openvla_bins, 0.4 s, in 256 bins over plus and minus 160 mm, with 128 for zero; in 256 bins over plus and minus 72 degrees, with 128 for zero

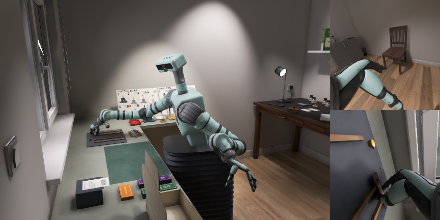R -555 185 1942, -12 74 66, -95 10 -29, 5, tips 13 27 104, 13 52 105, 6 36 61. L 296 303 967, -16 93 -33, -94 -4 34, 81, tips 13 10 103, 18 -89 104, 3 -90 105. Base. Camera 649, -2 -97 -24

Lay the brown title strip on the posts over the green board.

131 106 123 128 128 128 0 128 129 128 128 127 128 128 128 126 128 128 128 128 128 128 255 128 128 128 128 128 128 128 128 128 128 128 128
